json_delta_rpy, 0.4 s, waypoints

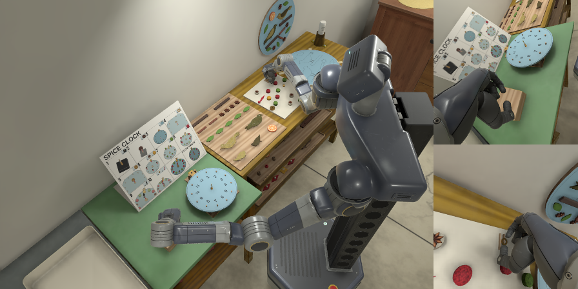R 275 -776 11, 0 0 -100, 52 -85 0, 9, tips 17 30 107, 18 64 108, 7 43 74, -10 40 66, -21 39 59. L 615 218 158, 0 0 -100, -14 99 0, 9, tips 17 -30 106, 18 -64 108, 7 -44 74, -10 -40 66, -21 -39 60. Base. Camera 353 739 1296, 11 -62 -77, -99 -9 -7

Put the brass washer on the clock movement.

{"right": {"position": {"x": -0.1, "y": 0.3, "z": -1.2}, "rotation": {"roll": 0.1, "pitch": 0.1, "yaw": 0.0}, "grip": 0.02, "thumb": {"thumb_x": 0.0, "thumb_y": 4.0, "thumb_z": 0.0}, "index": {"index_x": 0.0, "index_y": -5.0, "index_z": 0.0}, "middle": {"middle_x": 0.0, "middle_y": 0.0, "middle_z": 0.1}, "ring": {"ring_x": 0.0, "ring_y": 0.0, "ring_z": -0.6}, "little": {"little_x": 0.2, "little_y": 0.0, "little_z": -0.3}}, "left": {"position": {"x": 0.2, "y": -0.5, "z": -0.1}, "grip": 0.10, "thumb": {"thumb_x": 0.0, "thumb_y": -0.2, "thumb_z": 0.0}, "index": {"index_x": -0.1, "index_y": -0.2, "index_z": 0.0}, "middle": {"middle_x": 0.0, "middle_y": 0.0, "middle_z": -0.4}, "ring": {"ring_x": 0.0, "ring_y": 0.0, "ring_z": -0.3}, "little": {"little_x": 0.3, "little_y": 0.0, "little_z": 0.0}}, "base": {"forward": 0.0, "left": 0.1, "turn_left": 0.0}}
